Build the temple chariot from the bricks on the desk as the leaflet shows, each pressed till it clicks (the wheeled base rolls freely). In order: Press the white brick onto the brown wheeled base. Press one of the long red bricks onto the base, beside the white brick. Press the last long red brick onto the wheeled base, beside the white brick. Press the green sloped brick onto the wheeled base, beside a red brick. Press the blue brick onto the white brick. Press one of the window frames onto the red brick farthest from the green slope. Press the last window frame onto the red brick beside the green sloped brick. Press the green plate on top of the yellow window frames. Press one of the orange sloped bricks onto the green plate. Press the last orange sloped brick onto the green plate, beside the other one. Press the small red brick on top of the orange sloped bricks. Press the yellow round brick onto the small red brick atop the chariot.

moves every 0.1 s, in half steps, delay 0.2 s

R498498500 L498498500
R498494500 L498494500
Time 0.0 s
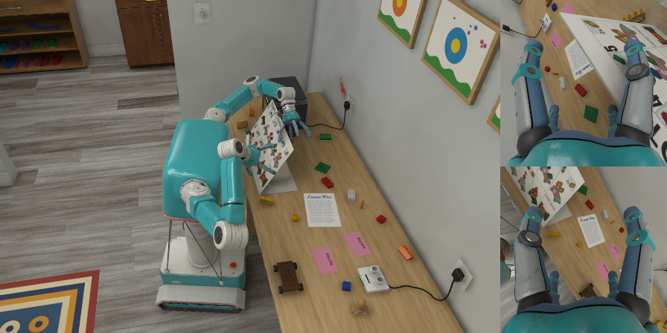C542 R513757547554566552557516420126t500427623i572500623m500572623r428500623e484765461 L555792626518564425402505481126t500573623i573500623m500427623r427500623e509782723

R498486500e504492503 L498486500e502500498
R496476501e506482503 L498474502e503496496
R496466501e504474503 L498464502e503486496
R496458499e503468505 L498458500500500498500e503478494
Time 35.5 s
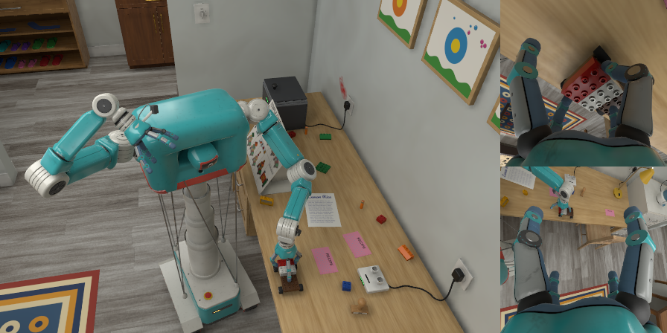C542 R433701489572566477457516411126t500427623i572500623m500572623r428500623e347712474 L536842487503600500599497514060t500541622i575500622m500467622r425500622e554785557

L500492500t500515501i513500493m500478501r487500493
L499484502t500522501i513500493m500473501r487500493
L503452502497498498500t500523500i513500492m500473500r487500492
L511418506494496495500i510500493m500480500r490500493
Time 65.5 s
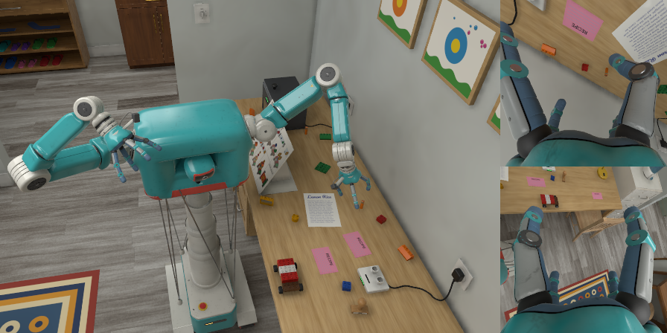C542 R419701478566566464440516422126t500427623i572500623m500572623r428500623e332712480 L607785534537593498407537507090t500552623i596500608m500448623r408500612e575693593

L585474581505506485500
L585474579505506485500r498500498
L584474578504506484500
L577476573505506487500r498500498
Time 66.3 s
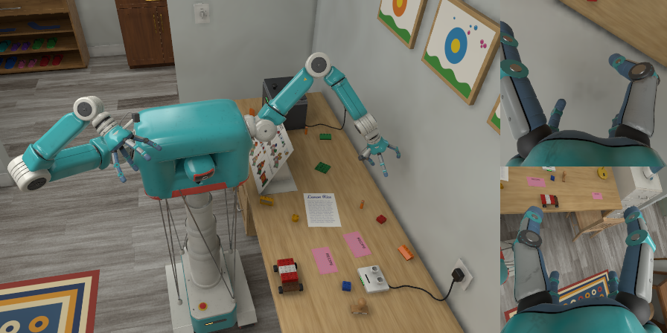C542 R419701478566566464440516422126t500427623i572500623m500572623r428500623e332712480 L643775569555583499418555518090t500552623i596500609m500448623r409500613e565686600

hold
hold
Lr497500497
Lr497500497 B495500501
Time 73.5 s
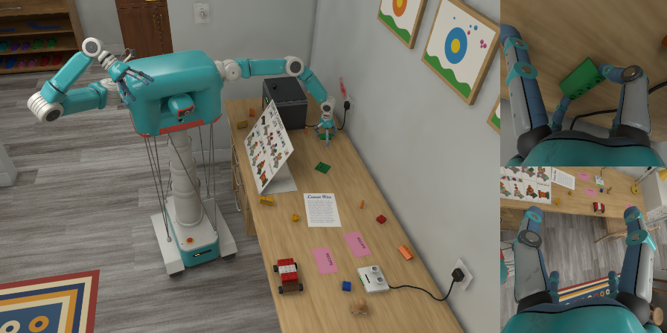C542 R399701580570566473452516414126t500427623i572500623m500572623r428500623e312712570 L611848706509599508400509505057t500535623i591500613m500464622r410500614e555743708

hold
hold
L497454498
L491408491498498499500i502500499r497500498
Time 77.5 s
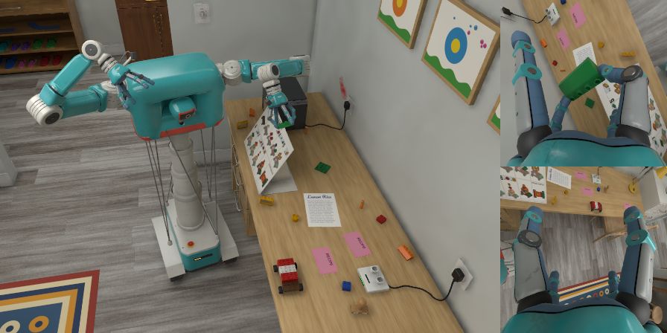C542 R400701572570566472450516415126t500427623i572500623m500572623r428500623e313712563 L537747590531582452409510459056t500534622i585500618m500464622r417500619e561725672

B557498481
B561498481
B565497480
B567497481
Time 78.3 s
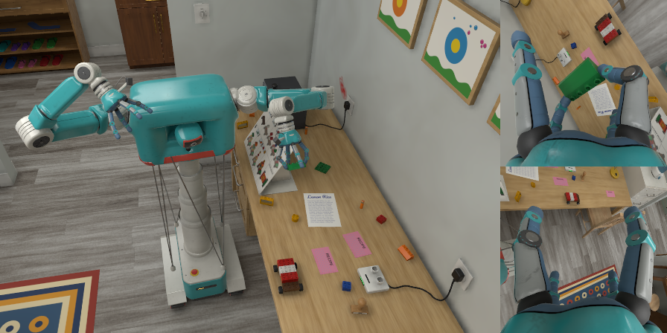C542 R404701525565566462439516423126t500427623i572500623m500572623r428500623e316712529 L542748523524582448404510472056t500534622i585500618m500464622r417500619e577725601

B560495494
B554495497
B549495501
L500496506 B542495505
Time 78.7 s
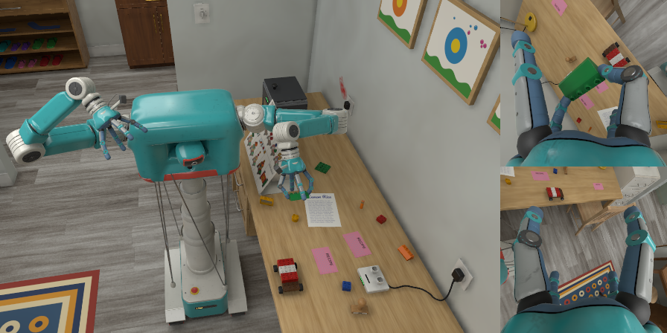C542 R403701499562566457432516428126t500427623i572500623m500572623r428500623e316712511 L541748486519582446402510480056t500534622i585500618m500464622r417500619e581725561

B534495507
B526495510
B517494513
B508494514
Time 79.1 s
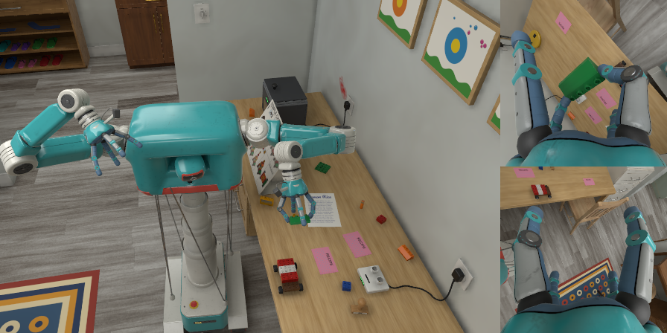C542 R402701482560566454429517431126t500427623i572500623m500572623r428500623e315712498 L539748462517582445402510485056t500534622i585500618m500464622r417500619e583725536

hold
hold
hold
hold
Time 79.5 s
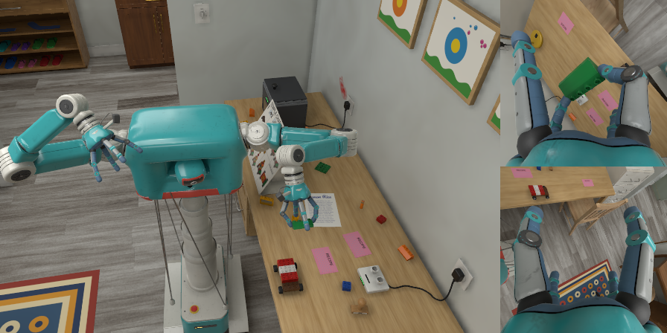C542 R403701477561566456431516430126t500427623i572500623m500572623r428500623e317712491 L541748460518582446402510483056t500534622i585500618m500464622r417500619e584725535

hold
hold
hold
hold
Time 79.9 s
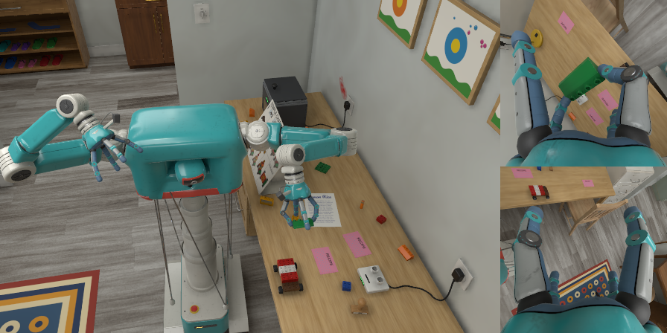C542 R404701477561566456431516430126t500427623i572500623m500572623r428500623e317712491 L541748460518582446402510483056t500534622i585500618m500464622r417500619e584725535

hold
B500500500
R499504502e501508498 L499504502e501510498
R499518502e502524494 L499518502e501526496
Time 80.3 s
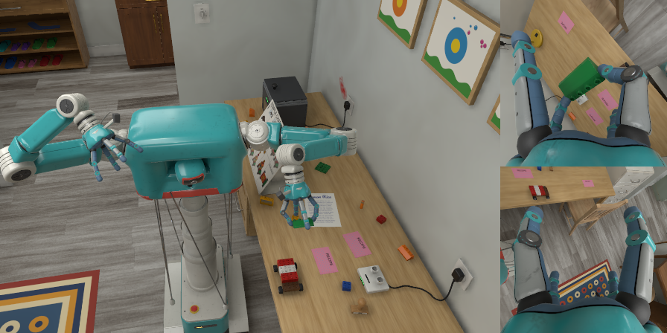C542 R404701477561566456431516430126t500427623i572500623m500572623r428500623e317712491 L541748461518582446402510483056t500534622i585500618m500464622r417500619e584725535

R500534500e502538494 L500534500e501540498
R500546500e499548496 L500546500e501550498
R499546502e499548496 L500546500e501550498
R499540502e501542496 L499540502e501546498
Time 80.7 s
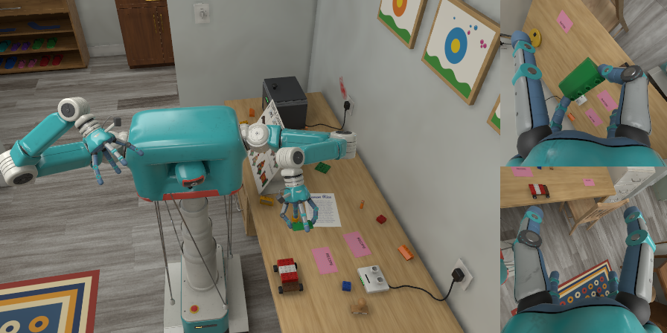C542 R403704477561566456431516430126t500427623i572500623m500572623r428500623e317717490 L541751461518582446402510482056t500534622i585500618m500464622r417500619e584731534

R499536502e501540496 L499536502e501542498
R499536502e502540494 L499536502e501542498
R501528503e505534493 L499526502e499538496
R501512503e506520494 L499510502e499526496
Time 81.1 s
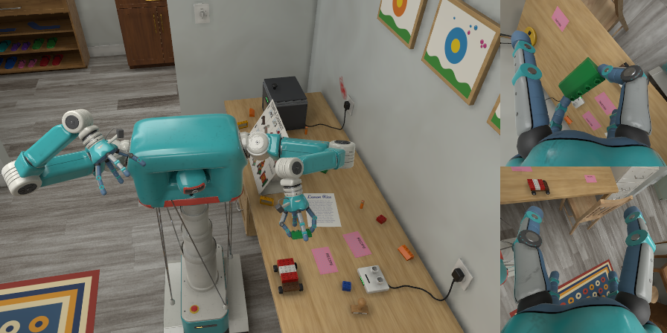C542 R403716477561566456431516430126t500427623i572500623m500572623r428500623e317727489 L541763460518582446402510483056t500534622i585500618m500464622r417500619e584741534

Le501512498
R499496504
hold
hold
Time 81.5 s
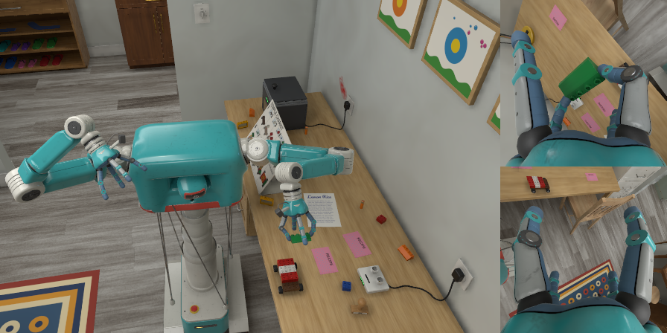C542 R404720477561566456431516430126t500427623i572500623m500572623r428500623e318732488 L541766460518582446402510483056t500534622i585500618m500464622r417500619e584747533

L501540503512500502500
L501580503523500506500
L503600503529498508500
L502608505531498507500
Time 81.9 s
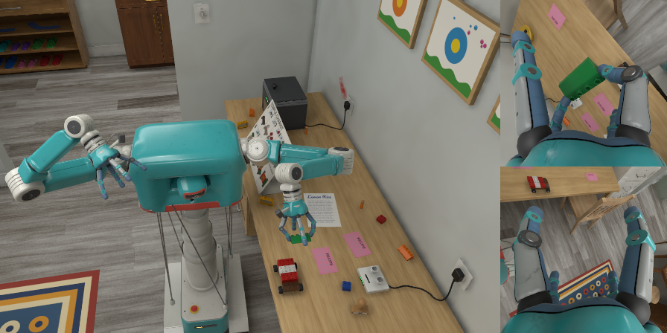C542 R403720477561566456431516430126t500427623i572500623m500572623r428500623e318732488 L541767461518583446402510483056t500534622i585500618m500464622r417500619e584748533

L501612504533498508500
L501612504533498508500
L502612505533498508500
L501610504531500507500
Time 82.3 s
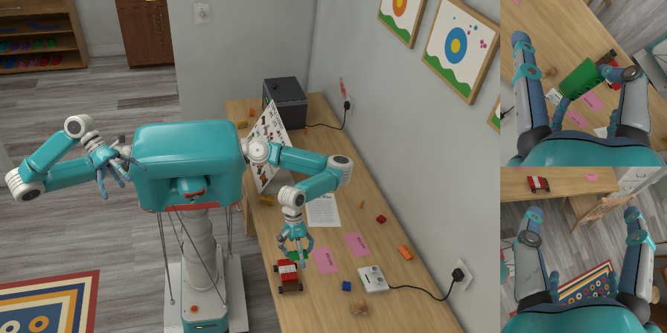C542 R403720477561566456431516430126t500427623i572500623m500572623r428500623e318732488 L541791462513594467402508484056t500534622i585500618m500464622r417500619e583758529

L501606503530500506500
L501600503530498506500
L501580503524498504500
L501560504518500504500
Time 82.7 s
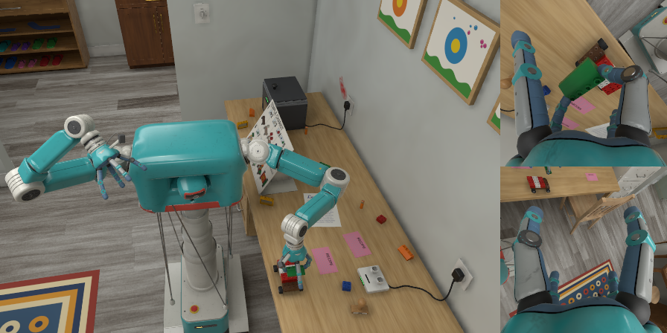C542 R403720477561566456431516430126t500427623i572500623m500572623r428500623e318732488 L542820463507600495401507485056t500534622i585500618m500464622r417500619e580770525

L501532503
L499508502502500501500
Lt500465482m500549469r499500499
hold
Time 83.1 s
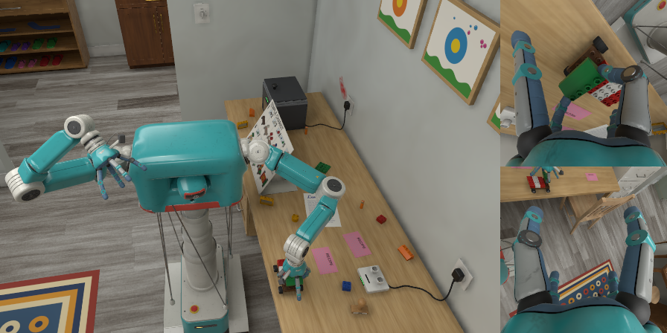C542 R404720477561566456431516430126t500427623i572500623m500572623r428500623e318732488 L542834464504599509401506485056t500534622i585500618m500464622r417500619e577776521

hold
hold
L500496500i507500494r492500495
Lr492500495
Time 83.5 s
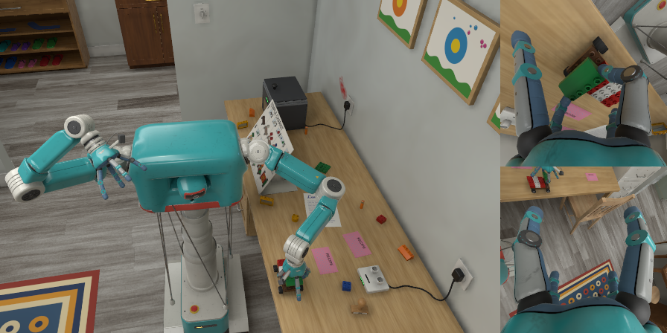C542 R404720477561566456431516430126t500427623i572500623m500572623r428500623e318732488 L542834464504599509401506485056t500534622i585500618m500464622r419500620e577777521

Li509500493r492500495
Li510500492r493500494
Lr493500494
Lr493500494
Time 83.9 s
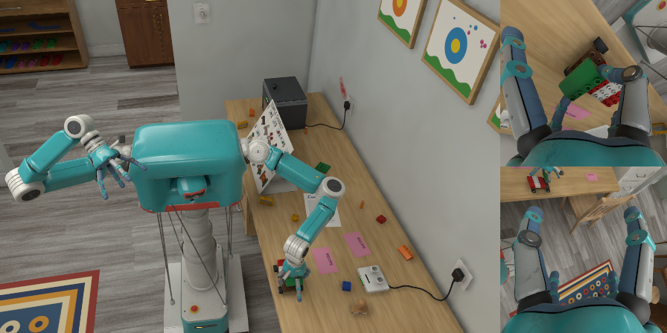C542 R404720477561566456431516430126t500427623i572500623m500572623r428500623e318732488 L542834464504599509401506485056t500534622i591500613m500464622r413500616e577776521

Lr493500494
hold
hold
L492498504
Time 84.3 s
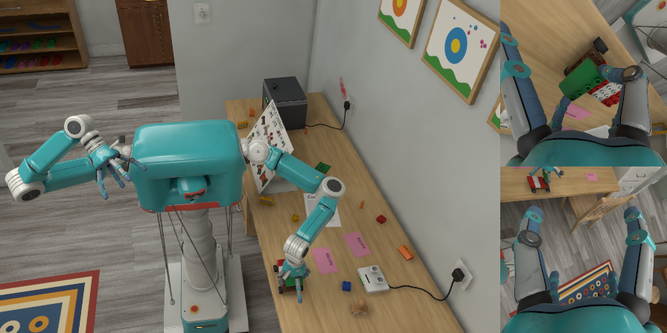C542 R404720477561566456431516430126t500427623i572500623m500572623r428500623e318732488 L542834464504599509401506485056t500534622i598500607m500464622r410500614e577776521

L486502504
L489514502
L497522501
L501520504
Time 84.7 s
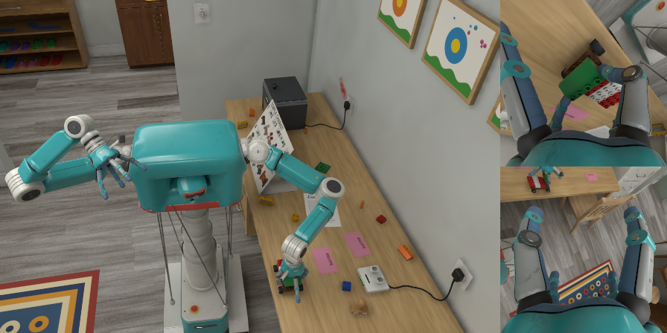C542 R403720477561566456431516430126t500427623i572500623m500572623r428500623e318732488 L540834464504599509401506485056t500534622i598500607m500464622r408500612e576777521

L500514506
L499510504
L499508502
L500506500
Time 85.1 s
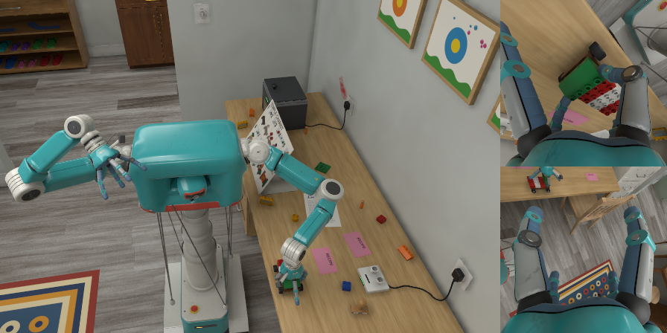C542 R403720477561566456431516430126t500427623i572500623m500572623r428500623e318732488 L540839465504599509401506485056t500534622i598500607m500464622r408500612e576779521

L500504500
hold
hold
hold
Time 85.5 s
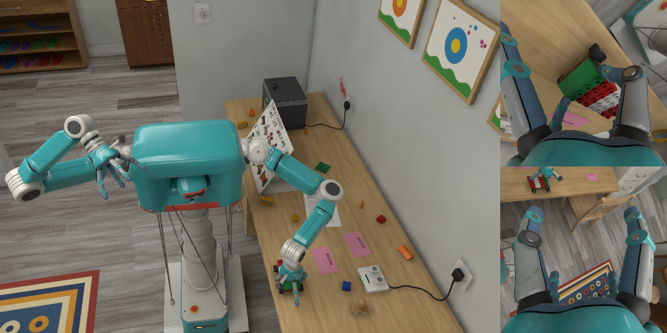C542 R403720477561566456431516430126t500427623i572500623m500572623r428500623e318732488 L540840465504599509401506485056t500534622i598500607m500464622r408500612e575780521

L499506502
L499512502
L499518502
L501524503
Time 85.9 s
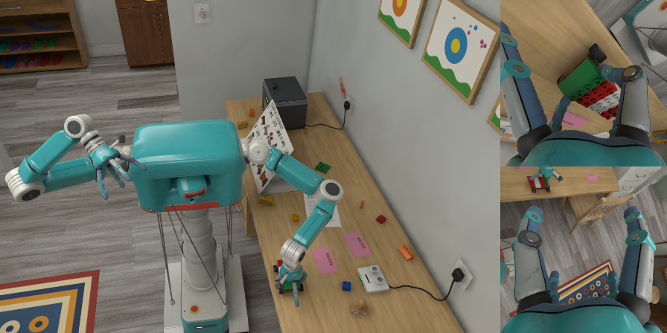C542 R403720477561566456431516430126t500427623i572500623m500572623r428500623e318732488 L540841465505600509401506485056t500534622i598500607m500464622r408500612e575780521

L501526504
L500528506
hold
hold
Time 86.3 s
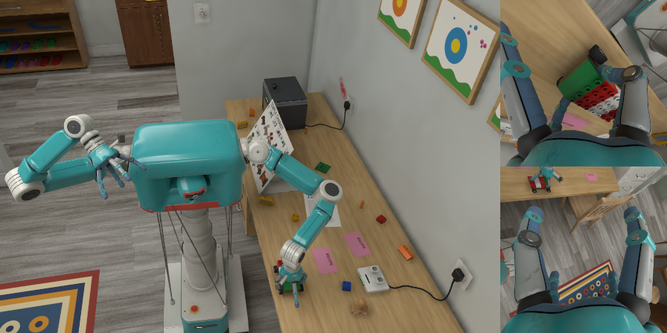C542 R403720478561566456431516430126t500427623i572500623m500572623r428500623e318732488 L540842464505600508401506485056t500533622i598500607m500464622r407500612e575781521

R503498497
hold
L500524506
L500528506
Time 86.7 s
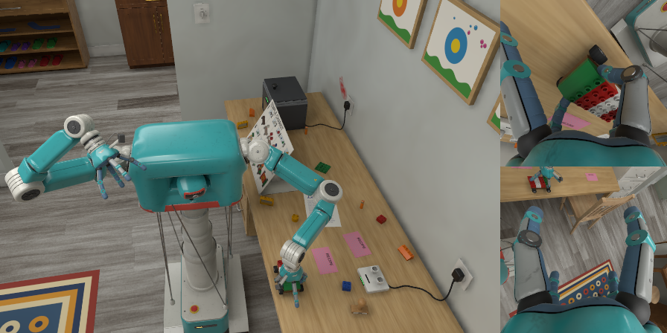C542 R403720478561566455431516430126t500427623i572500623m500572623r428500623e318732488 L540842464505600508401506485056t500533622i598500607m500463622r407500612e575781521

L500532506
hold
Lr493500494
hold
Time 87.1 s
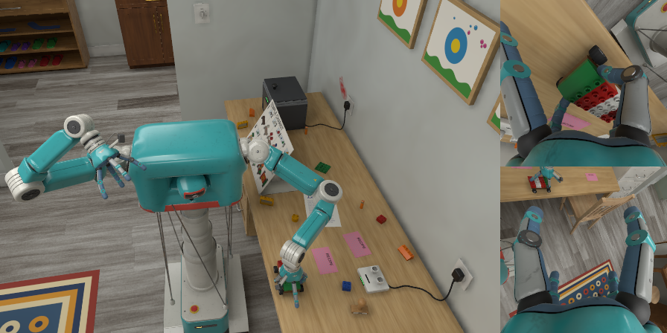C542 R403720478561566455431516430126t500427623i572500623m500572623r428500623e318732488 L540842464505600508401506485056t500533621i598500607m500463622r407500611e575781521

hold
hold
hold
L501522509t500482493m500530490r499500499
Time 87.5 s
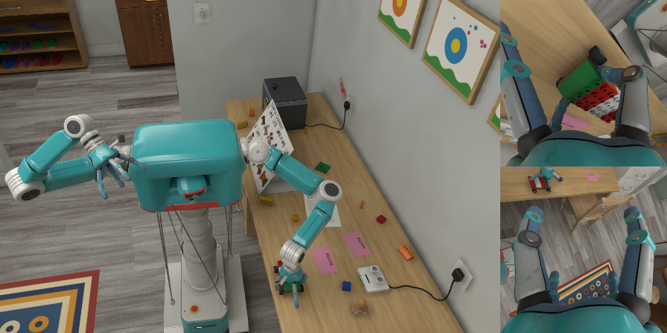C542 R403720478561566456431516430126t500427623i572500623m500572623r428500623e318732488 L540842464505600508401506485056t500532621i598500607m500463622r402500607e575781521

L501516509t500501500m500501501r501500501
L502510507t500501500m500499500
L502506505t500502500m500499500
L501496503t500502500m500498500
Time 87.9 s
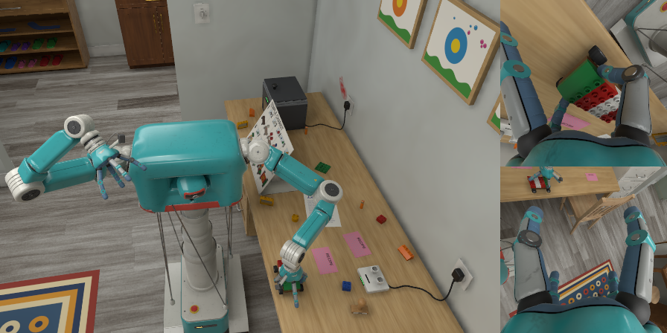C542 R403720477561566456431516430126t500427623i572500623m500572623r428500623e318732488 L540843465505600509401506485060t500534621i598500607m500461622r403500607e575781521

L501494503t500509501m500493501
L502492501t500517501i499500501m500487501
L500488500t500514501m500490500
L500472500t500507501m500494500
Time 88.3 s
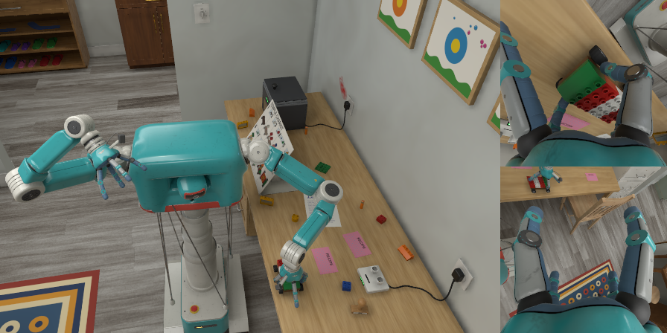C542 R404720477561566456431516430126t500427623i572500623m500572623r428500623e318732488 L540843465504599509401506485066t500538622i598500607m500458622r403500608e575781521

L502458501498500499500i499500501
L502456501490500505500
L500464500484500509500
L502480501487500506500
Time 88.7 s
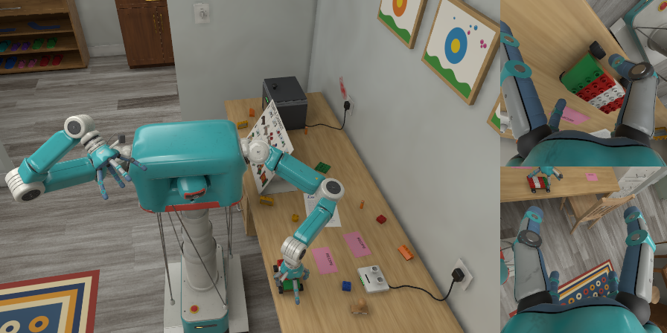C542 R404720477561566456431516430126t500427623i572500623m500572623r428500623e318732488 L540836464504600508401505485090t500552623i597500608m500449623r403500608e576778521

hold
hold
L499498502
Li499500501r501500501
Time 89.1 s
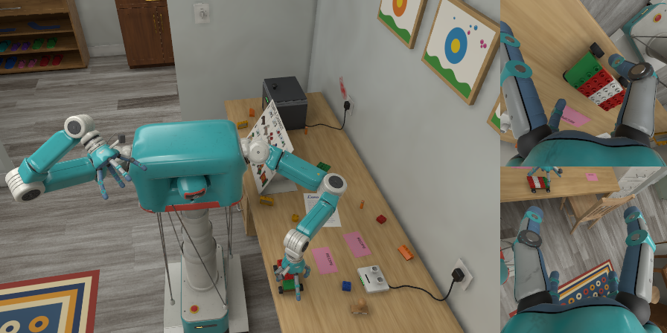C542 R404720477561566456431516430126t500427623i572500623m500572623r428500623e318732488 L540833464500600500401500485090t500551623i597500608m500448623r403500608e579776525

Lt500493503i490500508m500504502r510500508
Lt500472505i466500520m500515506r535500520
Lt500452500i442500522m500524507r558500522
Lt500441488i436500514m500526506r564500514
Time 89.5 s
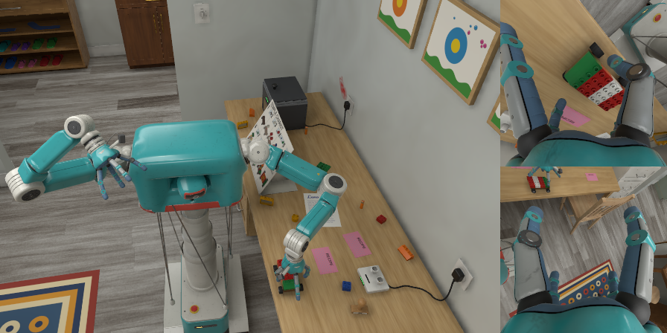C542 R404720477561566456431516430126t500427623i572500623m500572623r428500623e318732488 L540833464500600500401500485088t500550624i594500610m500449623r406500610e579776525

Lt500453483i454500505m500520502r545500505
Lm500511500
Lt500490493m500507499r510500499
Lt500499499i490500496m500507497r510500496
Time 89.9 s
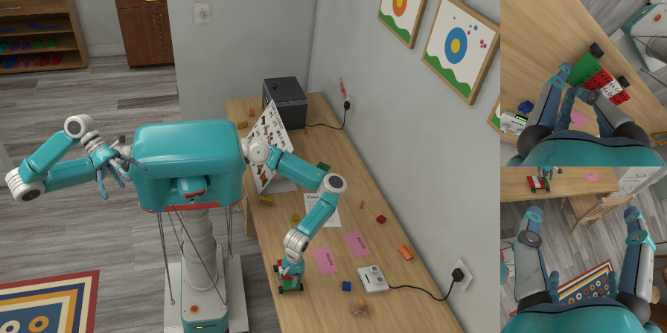C542 R404720477561566456431516430126t500427623i572500623m500572623r428500623e318732488 L540833464500600500401500485000t500484616i528500632m500475631r472500632e579776525

Lt500505503i489500487m500510487r511500487
Lt500514508i492500472m500507472r508500472
Lt500515508i503500466m500504464r497500466
Lt500517509i509500474m500504469r492500474
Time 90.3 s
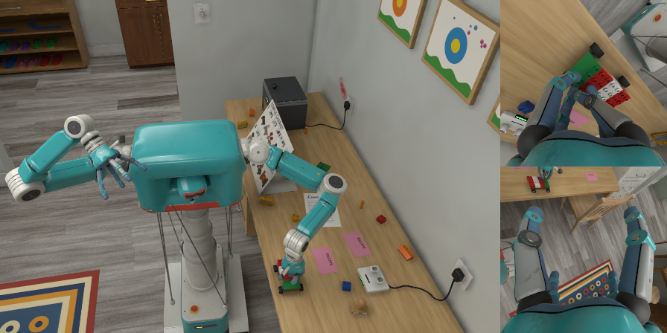C542 R404720477561566456431516430126t500427623i572500623m500572623r428500623e318732488 L540833464500600500401500485000t500483614i512500623m500479626r488500623e579776525

Lt500511505i506500488m500502480r494500488
Li505500498m500497494r495500498
Lt500501500i503500498m500498498r497500498
Lr498500497
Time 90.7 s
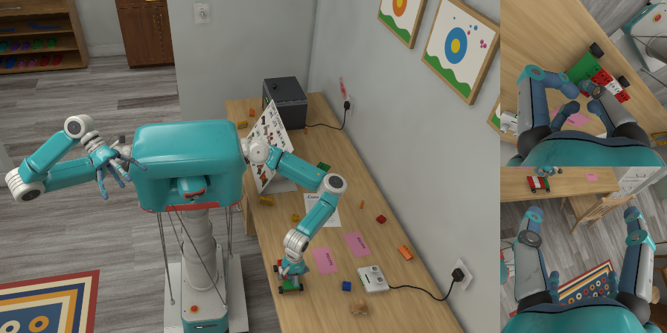C542 R404720477561566456431516430126t500427623i572500623m500572623r428500623e318732488 L540833464500600500401500485003t500499623i517500593m500483592r483500593e579776525

L499506504499502502500
L498514506i500500499
L501514504
L499512502
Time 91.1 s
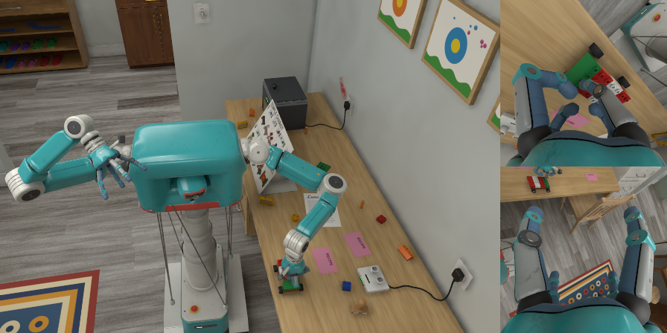C542 R404720477561566456431516430126t500427623i572500623m500572623r428500623e318732488 L540834465500600500401500486005t500500623i520500591m500481591r481500591e579776526

L499516502
L499522502
L499522502
L501526503t500503502
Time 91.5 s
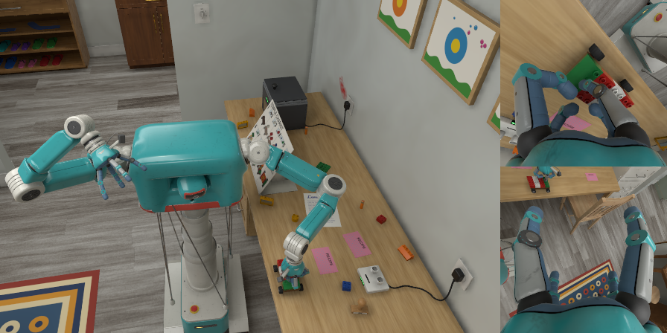C542 R404720477561566456431516430126t500427623i572500623m500572623r428500623e318732488 L540838465500600500401500486004t500498622i519500591m500481591r480500591e579778526

L503528503
L506530506
L508530507
Lt500509506
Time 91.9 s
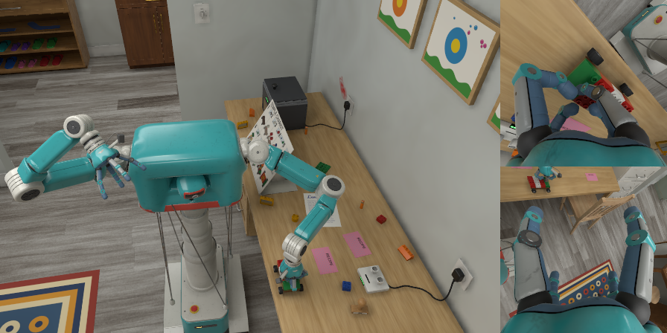C542 R403720477561566456431516430126t500427623i572500623m500572623r428500623e318732488 L539839464499600498401499486000t500492618i519500591m500481591r480500591e578779526

hold
Lt500511507
L512530508t500512508
L512538508t500514509
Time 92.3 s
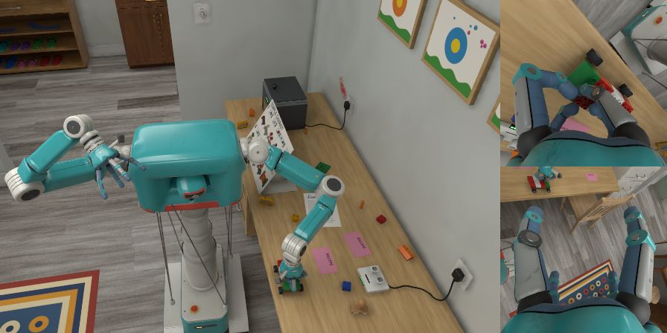C542 R403720478561566456431516430126t500427623i572500623m500572623r428500623e318732488 L538839464499600498401499486000t500491617i519500591m500481591r480500591e578779525

L511544510t500515509
L511546510t500517510
Lt500520511
Lt500520512
